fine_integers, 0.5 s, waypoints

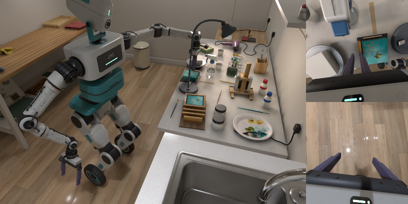R 48 -427 430, 0 -34 -94, -100 0 0, 128. L 396 658 809, 0 -1 -100, 14 -99 1, 21. Base. Camera 963 -838 1651, -43 67 -60, 85 53 -2
4836,-42716,42962,20380,-20285,3579,12800,39565,65794,80900,31283,2155,36,2090,0,0,0

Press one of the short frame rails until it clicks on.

4842,-42700,42995,20375,-20280,3580,12800,39488,65848,79468,31307,2162,34,2087,-2,2,-2
